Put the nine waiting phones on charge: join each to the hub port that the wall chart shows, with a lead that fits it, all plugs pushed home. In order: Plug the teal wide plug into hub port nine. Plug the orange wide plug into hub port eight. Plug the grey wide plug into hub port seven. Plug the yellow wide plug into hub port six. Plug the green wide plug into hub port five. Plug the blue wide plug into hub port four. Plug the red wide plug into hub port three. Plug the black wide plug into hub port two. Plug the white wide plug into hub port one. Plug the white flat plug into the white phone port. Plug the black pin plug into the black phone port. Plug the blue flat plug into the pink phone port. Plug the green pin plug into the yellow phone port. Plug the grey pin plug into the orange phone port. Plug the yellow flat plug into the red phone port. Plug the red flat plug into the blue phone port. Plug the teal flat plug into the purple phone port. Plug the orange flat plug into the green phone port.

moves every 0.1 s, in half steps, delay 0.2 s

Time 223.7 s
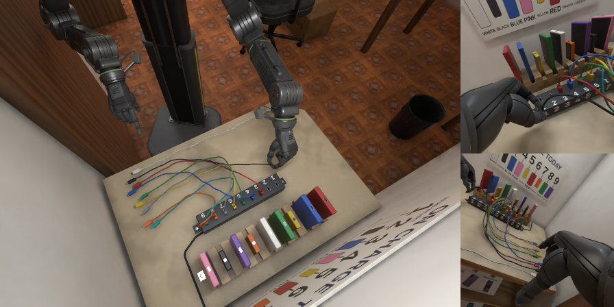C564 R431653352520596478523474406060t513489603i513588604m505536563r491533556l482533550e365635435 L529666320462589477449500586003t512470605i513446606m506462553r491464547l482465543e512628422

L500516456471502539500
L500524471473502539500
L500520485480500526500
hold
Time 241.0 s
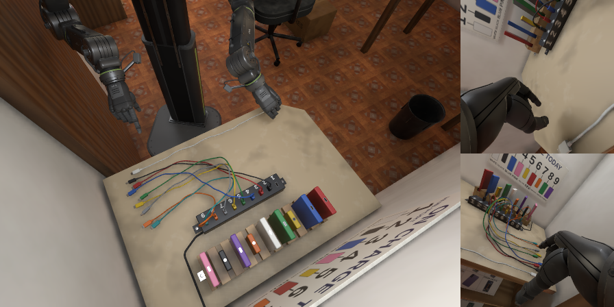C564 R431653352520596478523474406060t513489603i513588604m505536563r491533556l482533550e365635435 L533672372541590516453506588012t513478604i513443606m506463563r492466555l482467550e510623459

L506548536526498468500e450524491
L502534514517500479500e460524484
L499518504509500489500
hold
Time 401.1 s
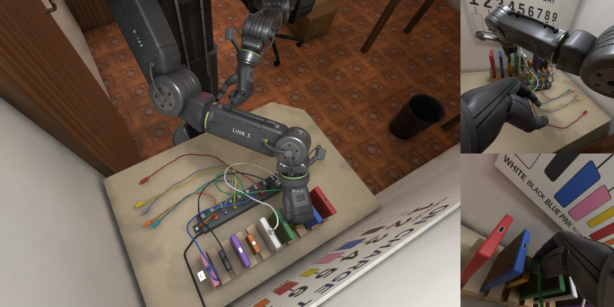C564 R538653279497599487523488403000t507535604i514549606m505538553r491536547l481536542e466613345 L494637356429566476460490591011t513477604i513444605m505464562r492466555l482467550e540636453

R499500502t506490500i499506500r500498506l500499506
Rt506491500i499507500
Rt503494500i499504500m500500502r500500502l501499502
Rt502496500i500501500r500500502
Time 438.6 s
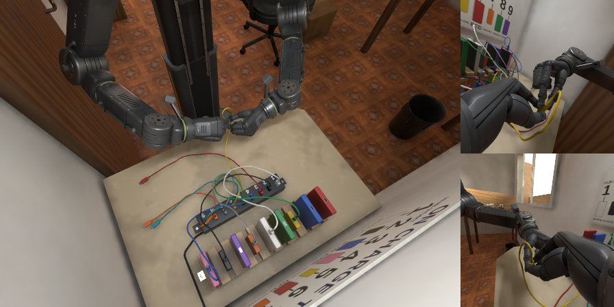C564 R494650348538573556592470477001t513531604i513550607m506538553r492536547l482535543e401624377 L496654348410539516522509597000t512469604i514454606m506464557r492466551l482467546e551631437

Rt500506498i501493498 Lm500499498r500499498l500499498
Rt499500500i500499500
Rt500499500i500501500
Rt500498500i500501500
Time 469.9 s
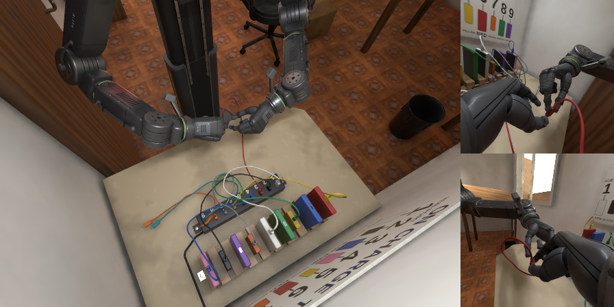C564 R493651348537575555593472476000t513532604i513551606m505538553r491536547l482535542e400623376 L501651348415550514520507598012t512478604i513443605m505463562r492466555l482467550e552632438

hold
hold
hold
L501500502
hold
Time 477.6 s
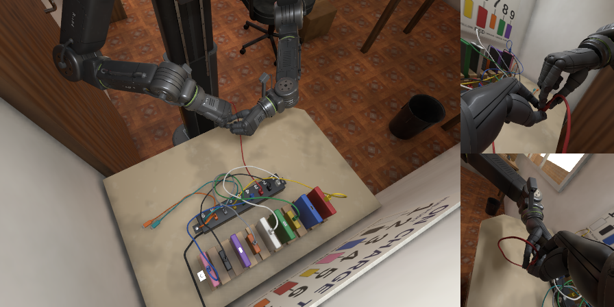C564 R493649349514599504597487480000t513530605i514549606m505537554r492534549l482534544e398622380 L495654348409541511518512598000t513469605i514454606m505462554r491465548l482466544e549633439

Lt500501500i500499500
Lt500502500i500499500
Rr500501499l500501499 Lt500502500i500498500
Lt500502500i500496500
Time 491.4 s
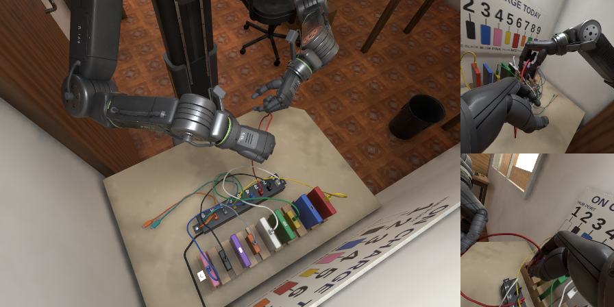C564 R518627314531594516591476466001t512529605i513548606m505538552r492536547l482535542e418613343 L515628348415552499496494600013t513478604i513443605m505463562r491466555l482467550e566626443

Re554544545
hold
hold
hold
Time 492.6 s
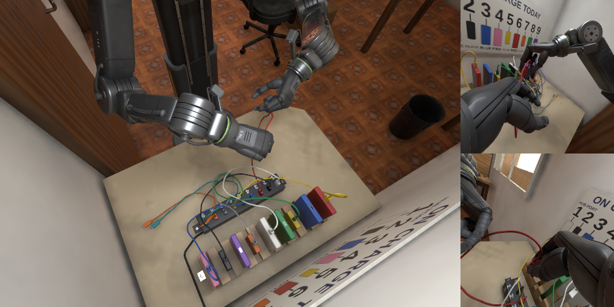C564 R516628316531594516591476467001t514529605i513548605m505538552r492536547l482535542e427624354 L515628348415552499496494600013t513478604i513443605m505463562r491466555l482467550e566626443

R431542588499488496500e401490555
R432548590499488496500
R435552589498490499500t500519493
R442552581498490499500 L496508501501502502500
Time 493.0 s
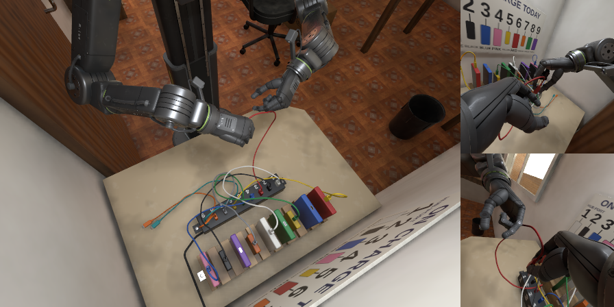C564 R506634329531594516593474473001t514529605i513548605m505538552r492536547l482535542e411622359 L515628348415552499496494600013t513478604i513443605m505463562r491466555l482467550e566626443

R449550570 L485526498499506502500
R458544557 L470546496497510505500
R469540544 L457566493496516507500
R478530533 L451574495496518507500
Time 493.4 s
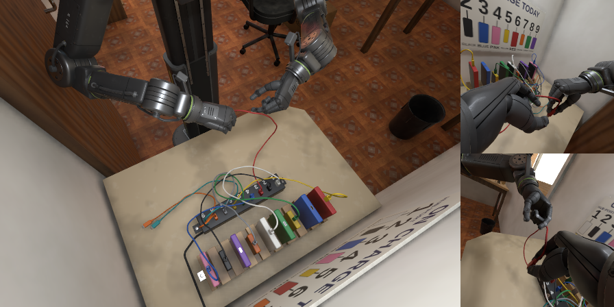C564 R497642342532593516594472478001t512529605i513548605m505538552r492536547l482535542e397619371 L514630348414551501498495600013t513478604i513443605m505463562r491466555l482467550e565627442

L449572496496516507500
R494506510500498500500 L452560499495512505500
L457546502497508503500
L468530503
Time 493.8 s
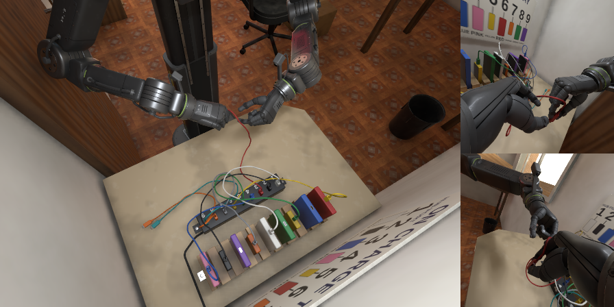C564 R493647347531593517594472478001t512529605i513548605m505538552r492536547l482535542e392618377 L506642347412547509508497600013t513478604i513443605m505463562r491466555l482467550e560629440

L480516503500502500500
hold
hold
hold
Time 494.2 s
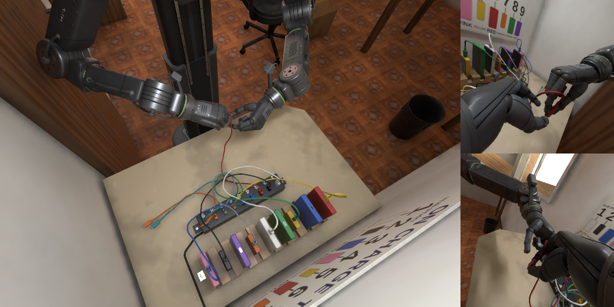C564 R493647347531593517594472479001t512529605i514548605m505538552r492536547l482535542e392617377 L500647347412546511511498599013t513478604i513443605m505463562r491466555l482467550e555631439

hold
hold
hold
L502498501
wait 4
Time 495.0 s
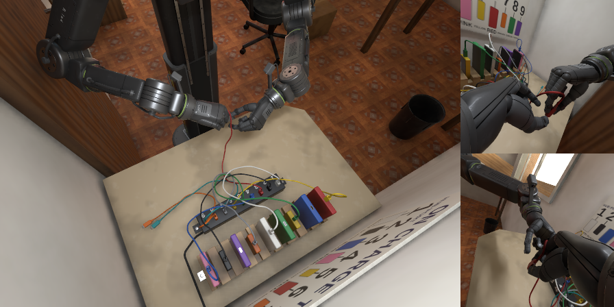C564 R493647347531593517594472479001t512529604i514548605m505538552r492536547l482535542e392617377 L500647347412546511511498599013t513478604i513443605m505463562r491466555l482467550e555631439

L487504504502502499500t500499500i500501500
L474510505504504501500t500496500i500503500
L467514507504504501500t500499500i500501500
L471512506t500497499i500503499
L481508505502502499500t500501500i500499500
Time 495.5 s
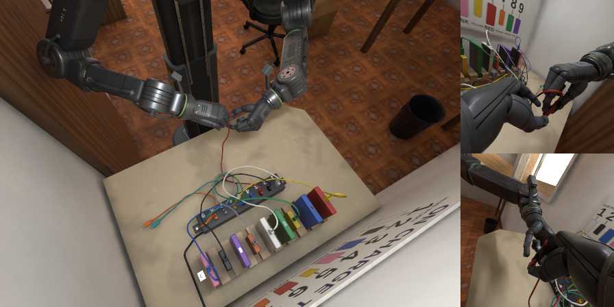C564 R493647347531593517594472479001t512529604i514548605m505538552r492536547l482535542e392617377 L498648347412546512512497599010t513476604i513445605m505463562r491466555l482467550e554631438

hold
hold
Lt500499500i500501500
Lt500496500i500503500
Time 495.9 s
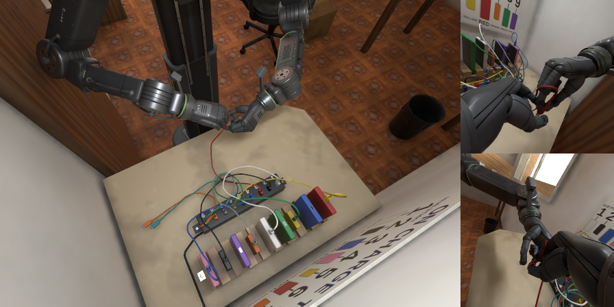C564 R493647347531593517594472479001t512529604i514548605m505538552r492536547l482535542e392617377 L495650348412546514513495599010t513476604i513444605m505463562r491466555l482467550e553631438

hold
Lt500497500i500504500
Lt500497500i500504500
Lt500497500i500504500
Lt500497500i501504500
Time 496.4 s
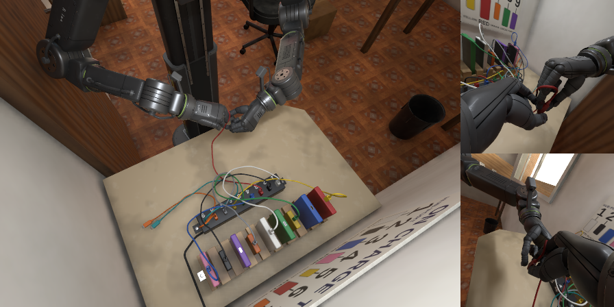C564 R493647347531593517594472479001t511529604i514548605m505538552r492536547l482535542e392617377 L495650348412546514513495599004t513472604i513448605m505463562r491466555l482467550e553631438

Lt500497500i501504500
Lt500497500i501504500
Lt500499500i500501500
Lt500494498i500506498m500500499r500500499l500500499
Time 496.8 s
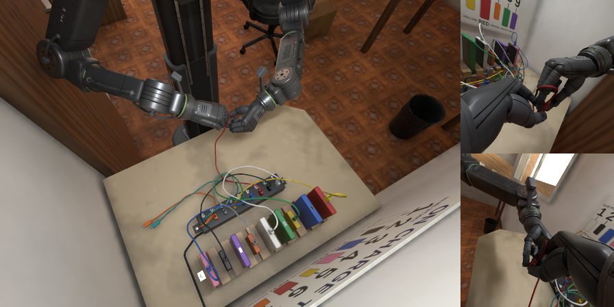C564 R493647347531593517594472479001t511529604i514548605m505538552r492536547l482535542e392617377 L495650348412546514513495599000t513470604i514452606m505463562r491466555l482467550e553631438

Lt500492497i501509497m500500497r500500498l501500498
hold
Lm500500497r500500498l501500498
Lm500500497r500500498l501500498
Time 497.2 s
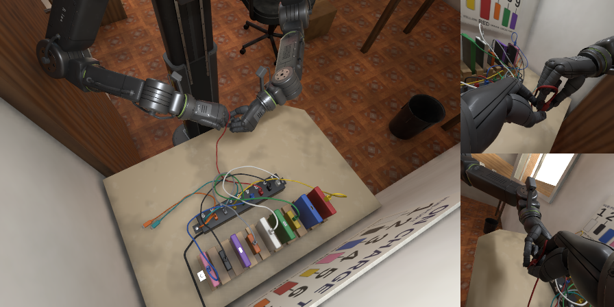C564 R493647347531593517594472479001t512529605i514548605m505538552r492536547l482535542e392617377 L495650348412546514513495599000t513469604i513453605m505463561r491466554l482467549e553631438

Lr500500498
Lm500500497r500500498l500500498
hold
Lm500500498r500500498
Rt503517494i503484493m500500501l500499501 Lt501488496i502512495r500499498l500499499
Rt502508497i501493497m500500503r500498502l500500502 Lt502483493i503517492m500499498
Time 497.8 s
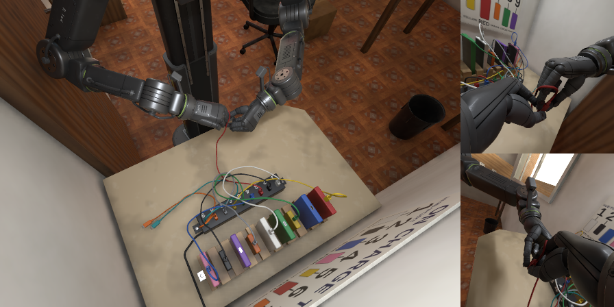C564 R493647347531593517594472479001t512529605i514548605m505538552r492536547l482535542e392617377 L495650348412546514513495599000t513469604i514453605m505463556r492466551l482467546e553631438

Rt501498499i499503499m500499505r500498505l501499504 Lr500499498l500499499
Rt500494500i498507500m500498507r500498507l500498504 Lt502482493l500499499
R501500502t500494500i498507500m500499506l500499503 Li501517492m500500499l500499499
Rm500500504r500500503 Lr500499499l500499499
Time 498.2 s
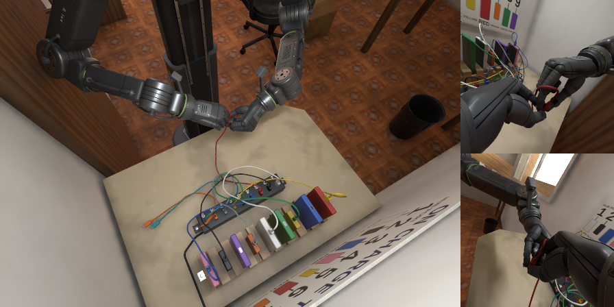C564 R493647347531593517594472479002t513529604i514550605m505538555r492534549l482535544e392617377 L495650348412546514513495599000t513468604i516454605m505462554r492465549l482466545e553631438

Rt500498500i498504500m500500502r500500502l501499503
Rm500500502
R499494504500502500500 L499498502498508499500
R495488505500506500500i500501500 L498498501497522497500
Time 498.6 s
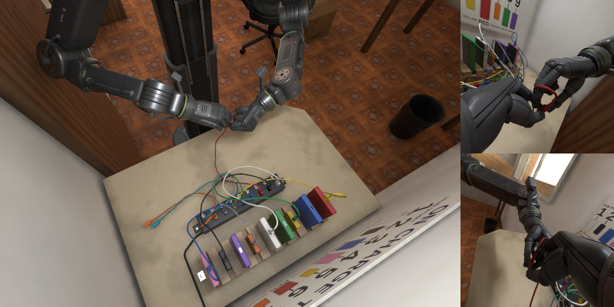C564 R493647347531593517594472479010t513523604i512556605m505536561r492534555l482533548e392617377 L495650348412546514513495599000t511467604i515454605m505462553r492464547l482465543e553631438

R494486508500508500500t500501500 L499498498496528495500
R495490505i500499500
L500498500498510499500
hold
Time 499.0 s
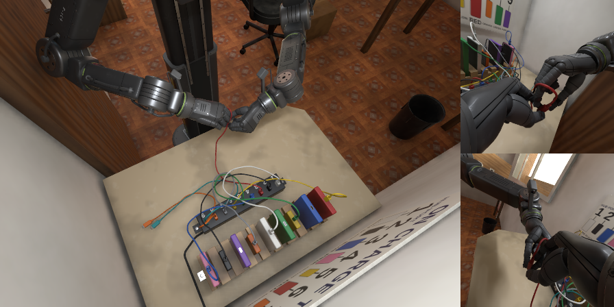C564 R492646348532593516593472477011t513523604i512557605m505536563r492533555l482532550e391617378 L495650348415547521522496597000t511467604i515454605m505462553r492464547l482465543e554630434

R499498504i500499500
L501498504
hold
hold
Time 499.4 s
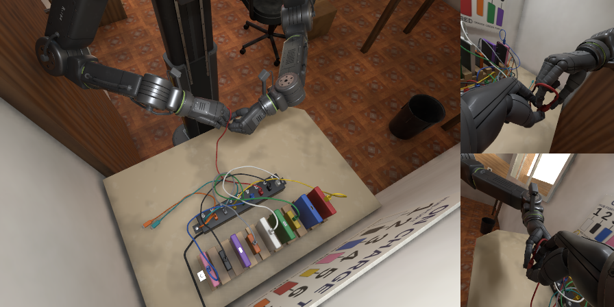C564 R492645348532593516593472476010t513524604i512556605m505536563r492533555l482532550e391617379 L495650348416548525527497596000t511467604i515454605m505462553r492464547l482465543e554630432

hold
hold
hold
R502500506495506504500 L501498504505492496500
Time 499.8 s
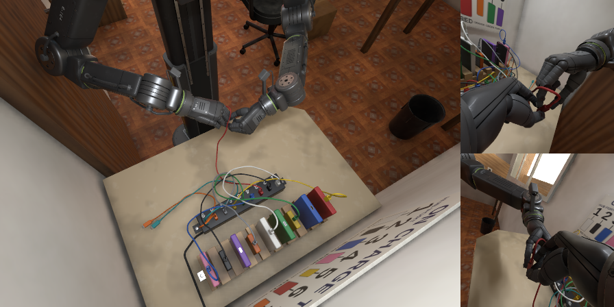C564 R492645348532593516593472476010t513524604i513556605m505536563r492533555l482532550e391617379 L495650348416548525527497596000t511467604i515454605m505462553r492464547l482465543e554630432

R505498509491514505500 L502498506509484495500
R505498511488520508500 L502498506512480492500
R505496511486522508500 L500498508512480492500
R502498508489516505500 L500498506509484495500
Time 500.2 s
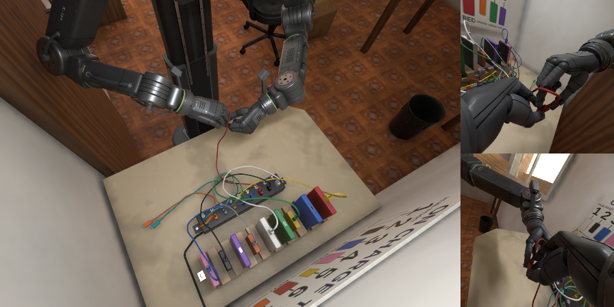C564 R492646348531594513593473474010t513524604i513556605m505536563r492533555l482532550e391618381 L495650348416549523523494597000t511467604i515454605m505462553r492464547l482465543e554630433

hold
hold
L500500500
hold
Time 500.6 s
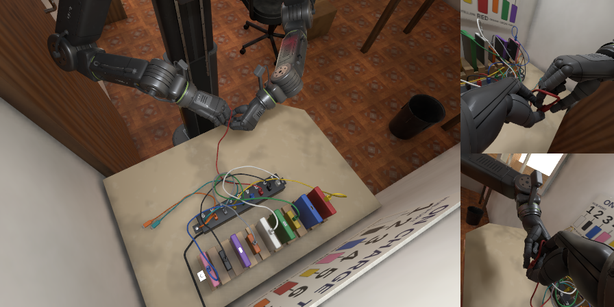C564 R493645349529596504590474466010t513524604i513555605m505536563r492533555l482532550e394621387 L495650348415550517513488598000t511467604i515454605m505462553r492464547l482465543e555630436

R501498504
hold
hold
R501500502498498499500
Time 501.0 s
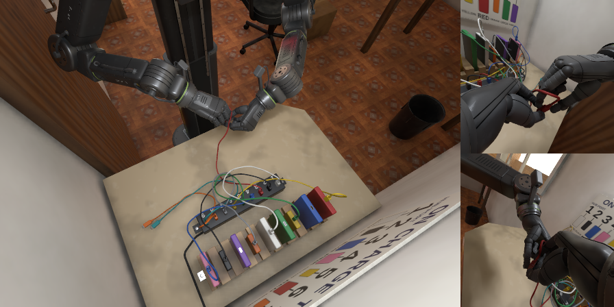C564 R493645349529596504590474466010t513524604i513555605m505536563r492533555l482532550e394621387 L495650348415550517513488598000t511467604i515454605m505462553r492464547l482465543e555630436

R501500502495496497500t500502500i500497500
R499500502t500504500i501495500
R499500502497498497500i501495500
Rt500504500i501495500
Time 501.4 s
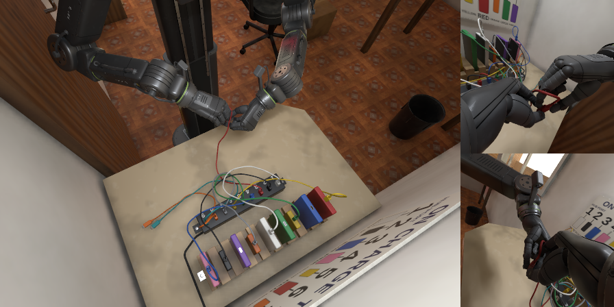C564 R493645349530595503591473467008t513525604i513554605m505536563r492533555l482532550e393621387 L495650348415550517513488598000t511467604i515454605m505462553r492464547l482465543e555630436

Rt500504500i500495500
Rt500501500i500499500
Rt500506498i501493497m500500499r500500499
Rt501512495i502487494m500500497r500500498l500500498
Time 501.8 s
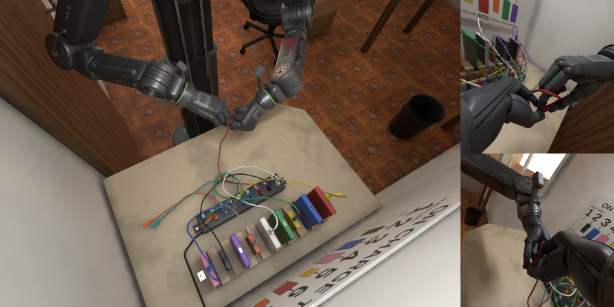C564 R493645349531595502590471468003t513528605i513550606m505536563r492533555l482532550e393620387 L495650348415550517513488598000t510467604i515454605m505462553r492464547l482465543e555630436

Rt502517493i503483492r500500497
Rt502517494i503483493m500500497l501500498
Rm500500497r500500498l501500498
Rr500500498
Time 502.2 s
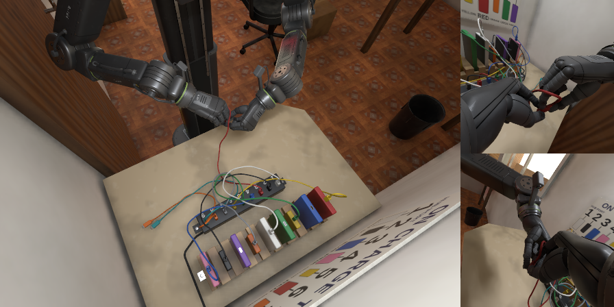C564 R493646348531595502590471468001t513529604i513548605m506537560r492533553l482532548e393620387 L495650348415550517513488598000t511467604i515454605m505462553r492464547l482465543e555630436

Rm500500497r500500498l500500498
hold
Ri503483493m500500497r500500498l500500498
Lt504486495i502515494
Lt503495498i500505497m500501504r500500502l501501502
Rm500501498r499501498l500501499 Lt502506500i497495499m500501507r500501503l501502505
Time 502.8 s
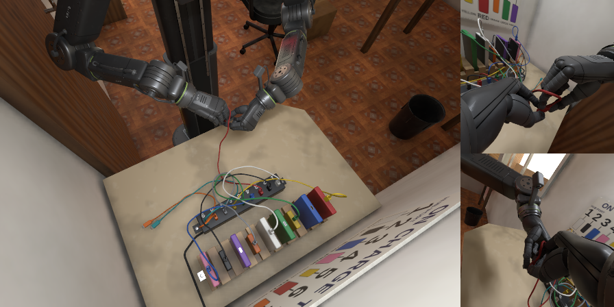C564 R493646348531595502590471468001t513529604i513548605m506537556r492533550l483533545e393620387 L495650348415550517513488598000t511467604i515454605m505462553r492464547l482465543e554630436

Lt501511501i494490500m500499506r500501505l501502506
Lt502510501i497490500m500500505
R501498504 Li498494501m500500503l500500502
Lt500502500r500500502l500500501
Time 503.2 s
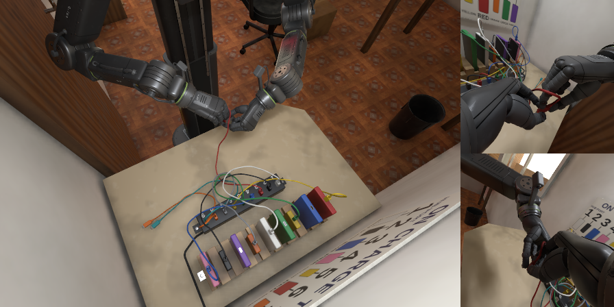C564 R493645348531595502590471468001t513529604i514548605m506538553r492534548l482533544e393620387 L495650348415550517513488598003t512472604i515450605m505463559r492465551l482467547e554630436

Li499500500
L507494502r500500502
L519484501501500498500i500501500
L537466500501496498500r500501501
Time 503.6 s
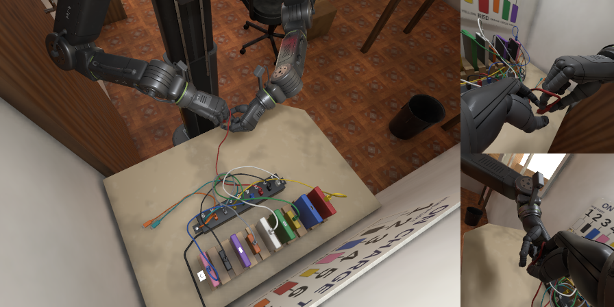C564 R493645349531595502590471468001t513529604i514548605m506538553r491534548l482534544e393620387 L495650348415550517513488598012t513478604i513444606m505463562r492465554l482467550e555630436

L552446500501492496500
R502492493498502501500e506504500 L563430501499486496500
R504478478498504499500e512508490 L565418503498484494500
R512460455495510497500 L562416506500482494500
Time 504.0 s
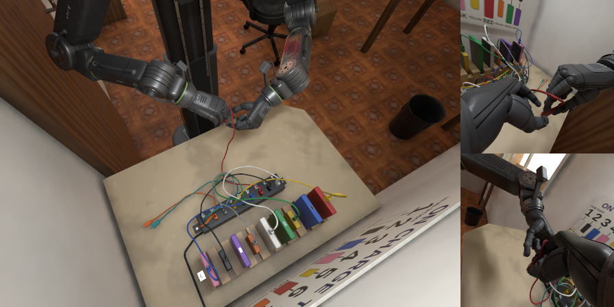C564 R493645349531595502590471468001t513529604i514548605m506538553r491534548l482534544e393620387 L500645347416551516511487599012t513478604i513444606m505463562r492466555l482467550e558629436

R525446435495518495500 L552422506500484494500
R541438418494526493500 L527442513500480494500
R554436410495532491500 L491466527501474489500
R563436408495536491500 L457486541501466487500
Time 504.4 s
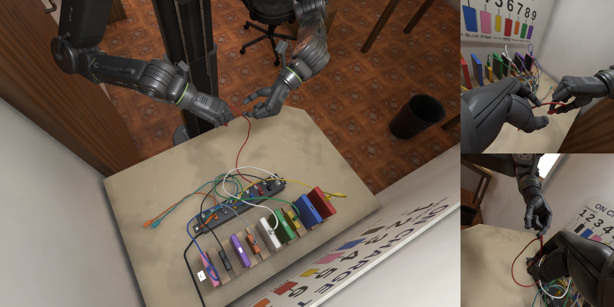C564 R495640342532595499588470464001t513529604i514548605m506538553r491534548l482534544e396622384 L510632347417555507500487599012t513478604i513444606m505463562r492466555l482467550e565626438

R568436410497536490500 L438498546500460485500
R573440411498536492500 L429510545498460486500
R579444410501534496500e635518441 L425526537498462486500
R582448408503530497500e638502437 L432538525499470488500
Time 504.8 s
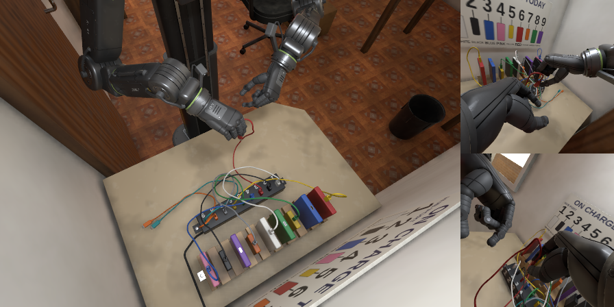C564 R505630326535593490578465449001t513529604i514548605m506538553r491534548l482534544e413629376 L507628352421561493481487597012t513477604i513444606m505463562r492466555l482467550e562628444

R588454407506524500500 L445546511500478492500
R591460408509518502500 L461540503
R595468409512512505500e600448404
R598478412517506508500e590432400
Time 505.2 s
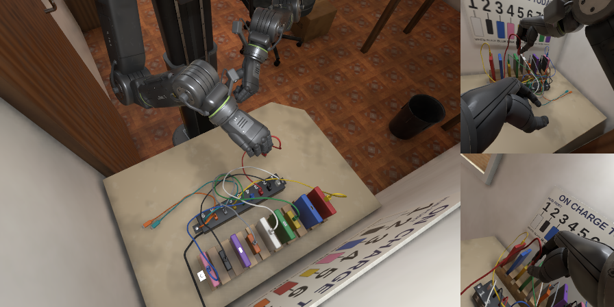C564 R518621310535593486568465435001t513529604i514548605m506538553r491534548l482534544e435631365 L496634356428566478462489592012t513477604i513444606m505463562r492466555l482467550e547634451

R600492412522504511500e581416396
R593516418526508511500e575414413
R580544430528516513500e561418427
R558570448528524513500e549436451
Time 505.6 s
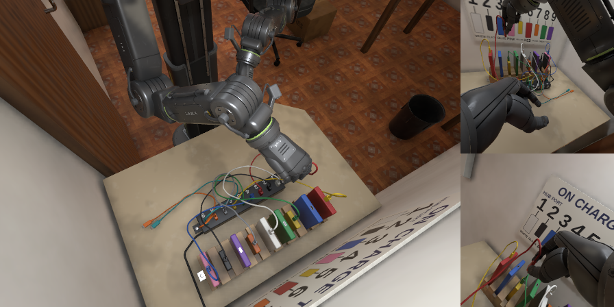C564 R534618294530595494566475429001t513529604i514548605m506538553r491534548l482534544e452621348 L493637356429566477460490591012t513477604i513444606m505463562r492466555l482467550e544635452

R536584467526528511500e535456469
R518584483522528511500e522472483
R507574494517524508500e511482489
R502554499510518506500e504488493
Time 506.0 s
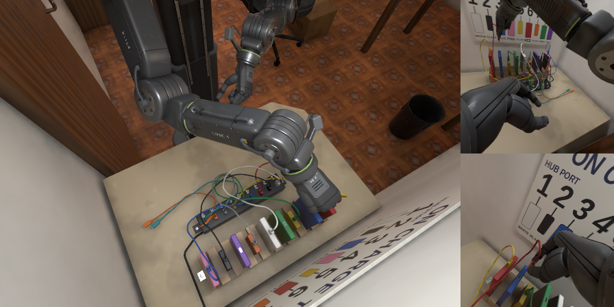C564 R546627284523597508558493419001t513529604i514548605m506538553r491534548l482534544e461609338 L493637356429566477460490591012t513477604i513444606m505463562r492466555l482467550e544635452

R499530502505512503500
R499512502
hold
hold
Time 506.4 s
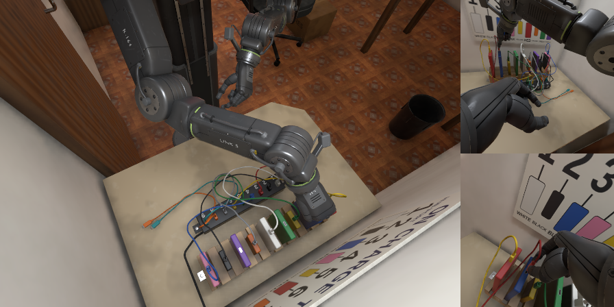C564 R547638283521597513549501413001t513529604i514548605m506538553r491534548l482534544e462606337 L493637356429566477460490591012t513477604i513444606m505463562r492466555l482467550e544635452

hold
R499502502498504501500t502518493i503482492r500501499l500501499
R499506502496508501500
R499508502
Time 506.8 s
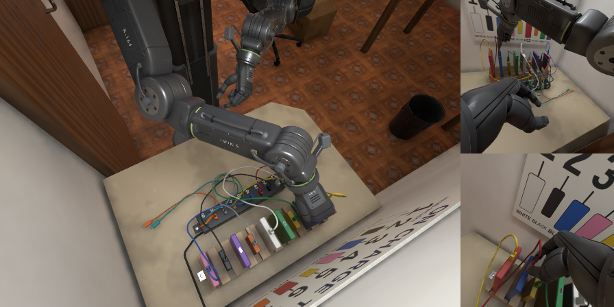C564 R547638283521597513548502412001t513529604i514548605m506538553r491534548l482534544e462606337 L493637356429566477460490591012t513477604i513444606m505463562r492466555l482467550e544635452

R499506502
R499504502
R499504502t506517494i500481492r500501500l500501500
R501504502
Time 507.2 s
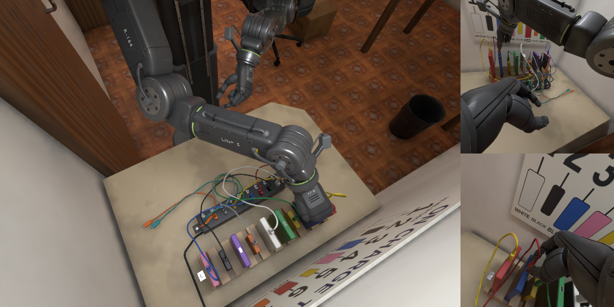C564 R547639283521597511545500410000t510530604i517548605m506538553r492535547l482535543e462607337 L493637356429566477460490591012t513477604i513444606m505463562r492466555l482467550e544635452

R501504502
hold
R499504502t506518493i502482492
hold
